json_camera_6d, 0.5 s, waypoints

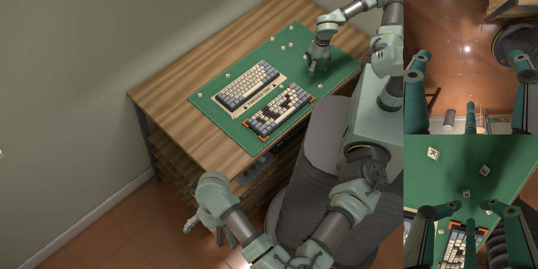R 481 -283 1728, 4 55 84, 51 71 -49, 38, tips 0 -27 147, 23 13 147, -23 13 147. L 37 263 1186, 4 54 84, 33 -80 50, 142, tips 0 82 147, 71 -41 147, -71 -41 147. Base. Camera 1386, -4 -54 -84
{"right": {"position": [0.481, -0.283, 1.728], "rotation": [0.861, -0.442, 0.250, 0.507, 0.712, -0.486], "gripper": 0.038, "thumb": [0.000, -0.027, 0.147], "index": [0.023, 0.013, 0.147], "middle": [-0.023, 0.013, 0.147]}, "left": {"position": [0.037, 0.263, 1.186], "rotation": [-0.941, -0.263, 0.210, 0.335, -0.800, 0.498], "gripper": 0.142, "thumb": [0.000, 0.082, 0.147], "index": [0.071, -0.041, 0.147], "middle": [-0.071, -0.041, 0.147]}, "base": [0.000, 0.000, 0.000]}

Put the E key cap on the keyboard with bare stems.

{"right": {"position": [0.536, -0.310, 1.782], "rotation": [0.896, -0.391, 0.211, 0.443, 0.743, -0.502], "gripper": 0.037, "thumb": [0.000, -0.027, 0.147], "index": [0.024, 0.013, 0.147], "middle": [-0.023, 0.013, 0.147]}, "left": {"position": [0.036, 0.263, 1.186], "rotation": [-0.941, -0.264, 0.210, 0.335, -0.800, 0.498], "gripper": 0.142, "thumb": [0.000, 0.082, 0.147], "index": [0.071, -0.041, 0.147], "middle": [-0.071, -0.041, 0.147]}, "base": [0.000, 0.000, 0.000]}
